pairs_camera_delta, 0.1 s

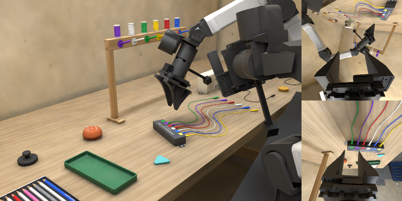R 78 14 1011, -44 90 7, 42 28 -87, 40. L 211 -42 698, 3 -11 99, -93 36 6, 75. Camera 428, -4 -94 -33

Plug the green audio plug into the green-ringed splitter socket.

R: position x=+11 y=-37 z=-5 rotation rx=+0.0 ry=+0.0 rz=+0.6 grip=+10 | L: position x=+0 y=+0 z=+0
